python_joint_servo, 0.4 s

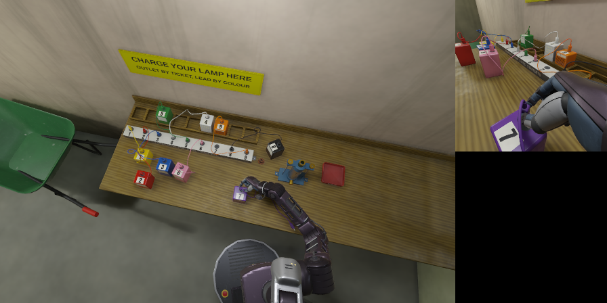R joints 17 23 -31 102 50 -53 27, 472 7 121, -13 63 -76, 96 26 5, 3, tips 15 27 104, 15 48 106, 6 38 53, -8 36 47, -18 35 43. Torso joints 814. Base. Camera 176 104 1387, 37 -4 -93, -14 -99 -1
arm.servo_j([0.304, 0.409, -0.537, 1.778, 0.880, -0.923, 0.473])
arm.gripper.move(0.003)
arm.move_thumb(0.015, 0.027, 0.104)
arm.move_index(0.015, 0.048, 0.106)
arm.move_middle(0.006, 0.038, 0.053)
arm.move_ring(-0.008, 0.036, 0.047)
arm.move_little(-0.018, 0.035, 0.043)
torso.move(0.814)
base.move(0.000, 0.000, 0.000)

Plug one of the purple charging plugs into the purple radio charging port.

arm.servo_j([0.259, 0.413, -0.538, 1.753, 0.902, -0.805, 0.379])
arm.gripper.move(0.000)
arm.move_thumb(0.017, 0.046, 0.097)
arm.move_index(0.017, 0.028, 0.097)
arm.move_middle(0.006, 0.037, 0.053)
